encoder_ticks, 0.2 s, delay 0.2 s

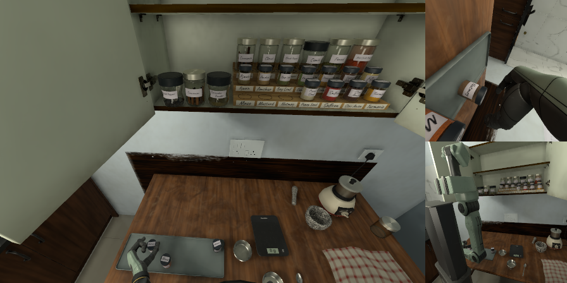R joints -91 -8 85 -81 -42 15, 264 454 105, 93 15 -34, -15 99 0, 40, tips 20 15 149, 19 97 150, 8 52 89, -13 49 80. Torso joints 771. Base. Head 24 38. Camera 109 35 1004, 72 32 -62, 40 -92 0
1018,1952,3014,1121,1575,2223,40,20,15,149,19,97,150,8,52,89,-13,49,80,771,0,0,2048,2319,2481

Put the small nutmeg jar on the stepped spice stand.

1016,1956,3001,1110,1582,2237,40,20,15,149,19,97,150,8,53,89,-13,49,80,771,0,0,2048,2318,2481
